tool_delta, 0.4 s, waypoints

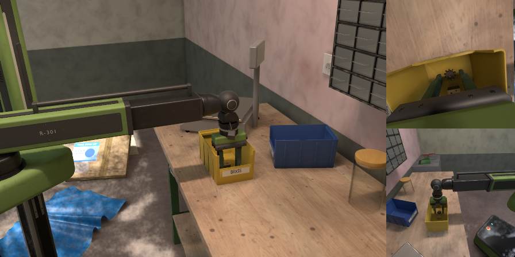R 104 646 1132, 2 100 0, -97 2 -26, 50. Camera 1423, -2 39 92, 100 4 0

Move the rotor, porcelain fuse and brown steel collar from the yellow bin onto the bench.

R500500501500500500472
